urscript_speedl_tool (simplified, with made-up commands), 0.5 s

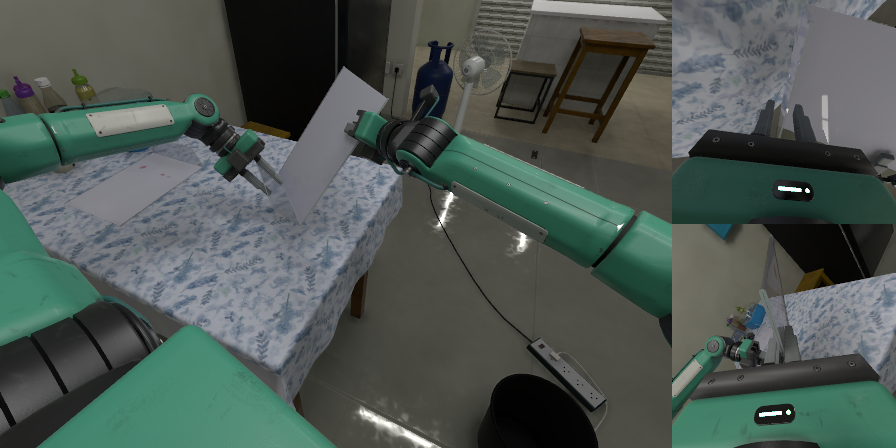R 34 300 610, -49 26 83, 76 60 26, 4. L -148 441 620, 66 74 -11, 74 -61 28, 28. Camera 575, 0 67 74, 100 0 0

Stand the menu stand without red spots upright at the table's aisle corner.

right: speedl(in_tool([0.000, -0.001, 0.001, 0.00, 0.00, 0.00]), a=5)
right: rq_move(254)
left: speedl(in_tool([0.001, 0.002, -0.056, 0.00, -0.01, 0.00]), a=5)
left: rq_move(162)
